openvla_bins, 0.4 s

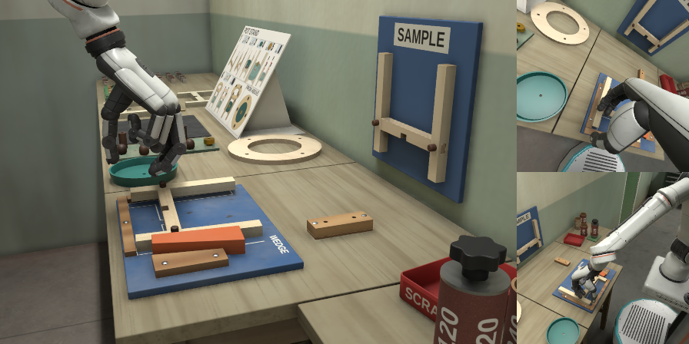R -218 -23 920, -26 92 28, 96 23 15, 54, tips 22 29 176, 34 104 178, 9 104 178, -14 57 94, -30 56 85. Base. Camera 362, -2 -94 -33

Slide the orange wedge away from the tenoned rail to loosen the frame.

136 143 83 125 219 159 101 128 128 128 128 128 128 128 128 128 128 128 128 128 128 128 128 128 128
